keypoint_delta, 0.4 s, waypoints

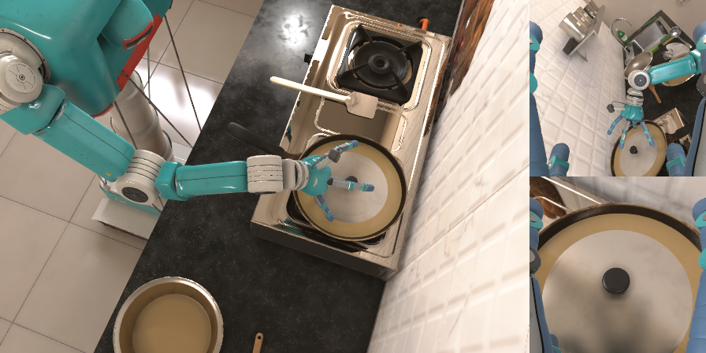R 191 971 425, 82 52 22, -19 62 -76, 126, tips 0 -73 124, 72 0 123, 0 97 108, -88 0 116. L 55 638 780, -29 7 -95, -96 -5 29, 126, tips 0 73 123, 73 0 123, 0 -73 123, -73 0 123. Camera 1220, 2 92 40, 100 -2 0

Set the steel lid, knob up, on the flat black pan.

R452440488498513500489507497t500501500i500500500m500477515r514500507 L499500501500499500500499500
